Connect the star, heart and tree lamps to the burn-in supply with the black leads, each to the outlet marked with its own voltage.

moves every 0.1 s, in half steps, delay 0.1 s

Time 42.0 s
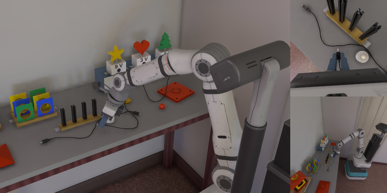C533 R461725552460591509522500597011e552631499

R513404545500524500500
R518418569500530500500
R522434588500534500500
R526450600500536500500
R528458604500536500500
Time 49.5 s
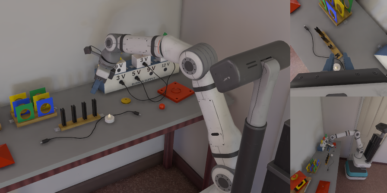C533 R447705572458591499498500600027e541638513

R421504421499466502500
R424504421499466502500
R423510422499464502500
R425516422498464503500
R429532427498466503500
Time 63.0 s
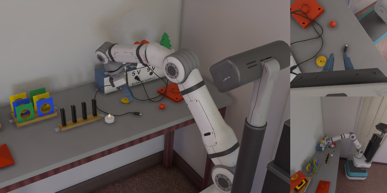C533 R489723587541591501500501400027e531649525

R506520480500536500500
R504516483500528500500
R502512489499520502500
R502506494
hold
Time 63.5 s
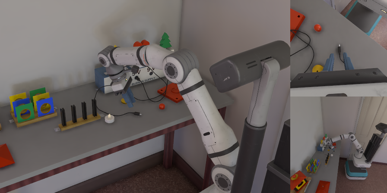C533 R491727583539591490474500403027e531649527

R500498500500500500500
hold
R500502500
R507514497
R513528495
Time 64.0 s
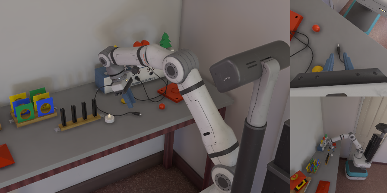C533 R491728583539591489474500403027e531649527

R517536493
R518538495501500498500
R515532496
R511524498500500500500
R507512497
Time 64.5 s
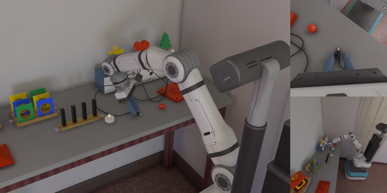C533 R495737582540591490474500403027e532649527

hold
hold
R500502500500500500474
hold
hold
hold
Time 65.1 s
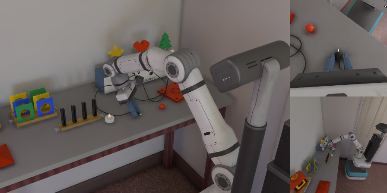C533 R495737582540591490474500403014e532649527

hold
hold
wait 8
R500484500500496500500
R500464500500492500500
R502436501500486500500
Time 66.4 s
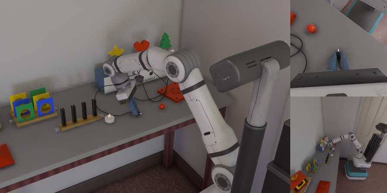C533 R495734582540591491477500403011e533648526

R505418503500480500500
R516414509500472500500
R527422514500464500500
R535442519500462500500
R538460522500462500500
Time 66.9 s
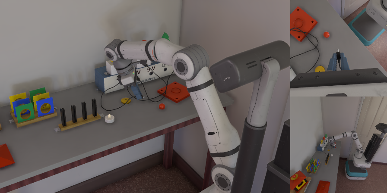C533 R500714585541591502504500400011e540641519

R542472524501462498500
R542476524499462497500
R543478525500462500500
R543478525500462500500
R545476523500462500500
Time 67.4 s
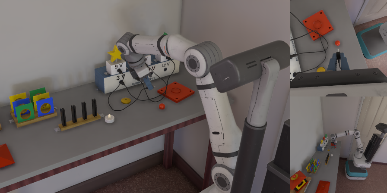C533 R512708591538591516538500407011e549636514

R542478524500464500500
R541480526500464500500
R539480527500462500500
R533482533500462500500
R527486535500462500500
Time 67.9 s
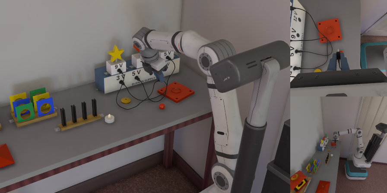C533 R522703598531591528567500426011e557632509

R518490541500462500500
R513494545500462500500
R506496551500462500500
R501498554500462500500
R499500555500462500500
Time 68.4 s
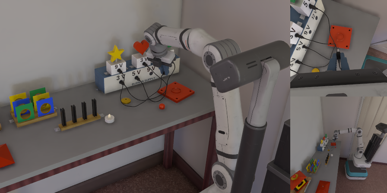C533 R525701611519591536589499453011e560632511

R499500555502462501500
R500498553502462501500
R500500553500464500500
R497504554500464500500
R496510551500462500500
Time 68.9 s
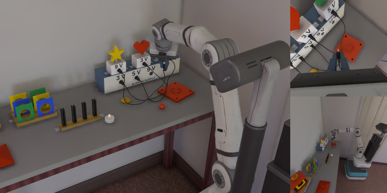C533 R525701625506591540599500486011e560635518

R496518548500462500500
R491530545500462500500
R488542543502462501500
R486552539502462501500
R483560535500462500500
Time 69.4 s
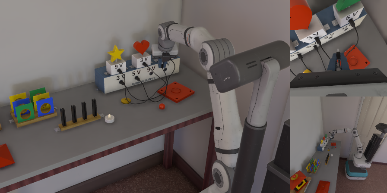C533 R522710637492591540598500521011e559639528

R480566532500462500500
R480566530500464500500
R483558527500468500500
R487546523500474500500
R491532513500482500500
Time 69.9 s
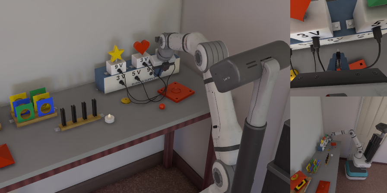C533 R517726645481591536587499549011e557647540

R495514507
R499502502502498501500
R500500500
hold
hold
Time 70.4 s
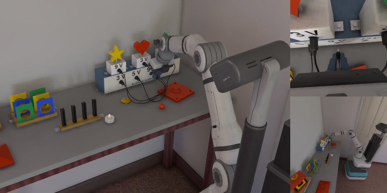C533 R517728646479591535585500552011e557648541

R497498505
R492498512497498501500
R491500513
R493502514
R492498512
R491500513
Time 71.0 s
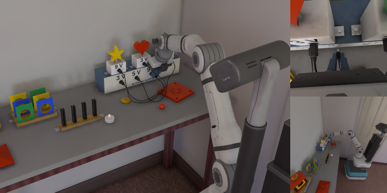C533 R515728649478591534585500553011e556651544

R491500513
R493500514
R489500516503500502500
R486500520505500503500
R485500521507500505500
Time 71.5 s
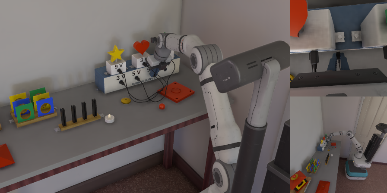C533 R513728651478592534585500553011e555653547

R484500523
R484500523508500503500
R484500523509500504500
hold
hold
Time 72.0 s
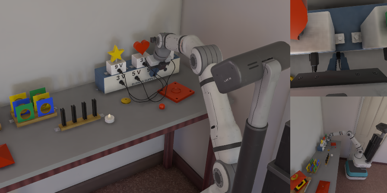C533 R513728651478591534585500553011e555653547

R489500516505498503500
R493500510503498502500
R498500503502500501500
R501500498
R502498497500500500500
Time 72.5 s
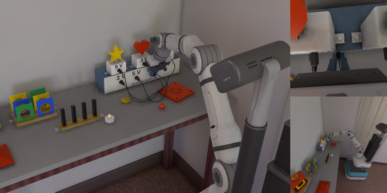C533 R513728651478591534585500553011e555652546

hold
hold
R502498497500500500516
hold
hold
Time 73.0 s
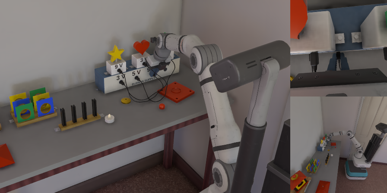C533 R513728651478591534585500553015e555652546

hold
hold
hold
R500500500
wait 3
R505488493500500500514
R512474486
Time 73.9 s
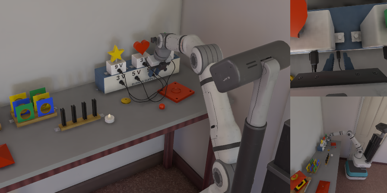C533 R514727651478591534585500553027e555652545

R521454476
R528442470
R535430463
R540426457
R546424451
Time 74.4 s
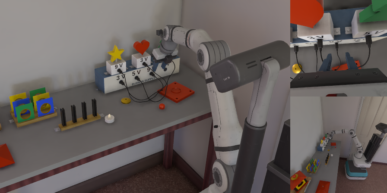C533 R522712642478591535585500553041e561643535

R547428450
R551432448
R552436446
R552442446
R550448449
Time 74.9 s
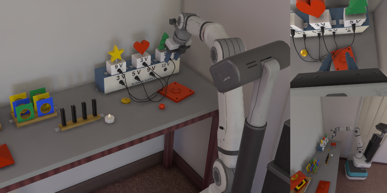C533 R535694628478591535585500553041e569633518

R539460461
R528474473
R514490487
R506496495
hold
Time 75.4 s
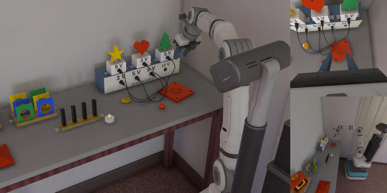C533 R541688622478591534585500553041e571631511

R500500500
hold
hold
hold
hold
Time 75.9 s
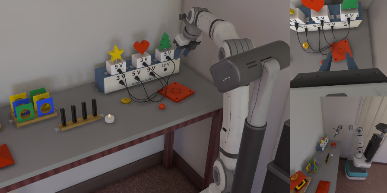C533 R541688622478591534585500553041e571631511

hold
hold
hold
hold
hold
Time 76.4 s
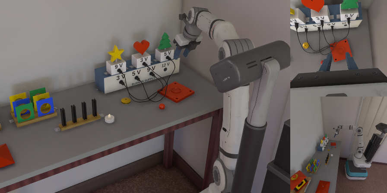C533 R541688622478591534585500553041e571631511

done
